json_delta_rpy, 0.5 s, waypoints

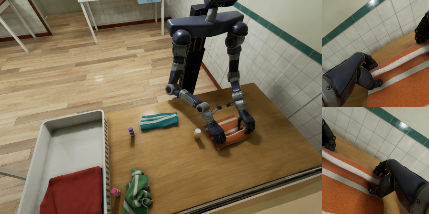R 645 -98 832, 43 21 -88, 89 7 46, 44, tips 15 17 124, 21 77 125, 4 76 125, -13 77 121, -28 79 109. L 630 85 832, 47 -13 -87, -88 -8 -47, 44, tips 15 -18 125, 21 -76 125, 4 -77 126, -13 -77 121, -28 -79 109. Base. Camera 931 -574 1733, -58 15 -80, 26 97 -1

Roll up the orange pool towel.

{"right": {"position": {"x": -9.2, "y": -0.2, "z": 1.0}, "rotation": {"roll": -0.8, "pitch": 9.5, "yaw": 0.4}, "thumb": {"thumb_x": -0.1, "thumb_y": 0.0, "thumb_z": 0.8}, "index": {"index_x": 0.2, "index_y": 0.4, "index_z": -0.1}, "ring": {"ring_x": 0.0, "ring_y": -0.1, "ring_z": -0.3}, "little": {"little_x": 0.1, "little_y": -0.5, "little_z": -0.1}}, "left": {"position": {"x": -8.9, "y": -1.6, "z": 1.0}, "rotation": {"roll": -0.9, "pitch": 9.8, "yaw": -0.5}, "grip": 0.46, "thumb": {"thumb_x": 0.1, "thumb_y": 0.7, "thumb_z": 0.1}, "index": {"index_x": 0.1, "index_y": -0.6, "index_z": 0.1}, "middle": {"middle_x": 0.4, "middle_y": 0.4, "middle_z": -0.6}, "ring": {"ring_x": 0.0, "ring_y": -0.1, "ring_z": 0.0}, "little": {"little_x": 0.0, "little_y": -0.2, "little_z": 0.0}}}
